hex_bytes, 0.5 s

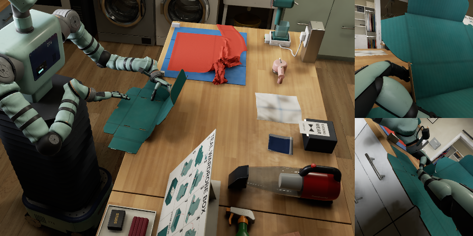R -280 1067 1255, 31 95 8, 92 -32 24, 22, tips 47 87 63, 22 118 84, 4 125 89. L -49 1049 1291, -7 58 -81, -93 25 26, 81, tips 22 10 103, 18 -89 104, 3 -90 105. Base. Camera 1966, 1 67 74, 100 -2 0

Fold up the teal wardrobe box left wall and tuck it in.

9EC4D89C95CF91959FB1780080080080080080080280C7F67F780580780080080001D7BE7D87F6800800800800800800800800800
